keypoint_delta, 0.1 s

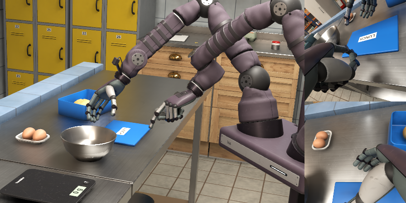R -154 575 1748, -8 72 -69, -82 35 46, 90, tips 15 -10 140, 21 94 141, 4 94 140, -13 96 136, -28 98 121. L 102 610 1746, -11 99 -4, 94 12 33, 0, tips 34 -88 106, 30 -118 140, 6 -31 67, -9 -29 61, -21 -31 56. Camera 649, 1 28 96, 100 -5 0

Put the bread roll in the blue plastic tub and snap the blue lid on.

R501511500494503503505498496t500505500i500490500m500495500r500495500l500490500 L500511501t500500500m500500499r500500500l500500500
